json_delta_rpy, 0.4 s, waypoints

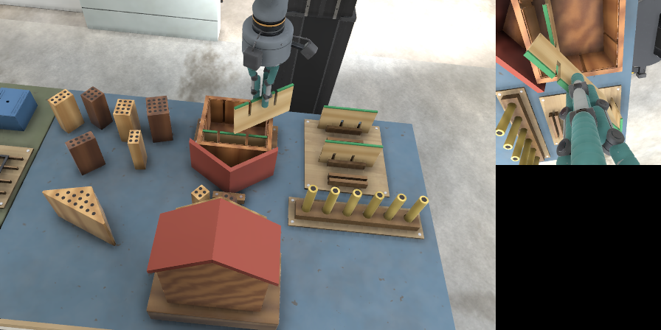R 505 -174 995, 0 3 -100, -81 -58 -1, 11. Base. Camera 1177 -196 1666, -58 0 -81, -8 100 6

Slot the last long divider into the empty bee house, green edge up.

{"arm": {"position": {"x": -19.4, "y": -54.3, "z": -5.8}, "rotation": {"roll": 0.0, "pitch": 1.0, "yaw": -30.9}, "grip": 0.00}, "base": {"forward": 0.0, "left": -0.2, "turn_left": 0.0}}
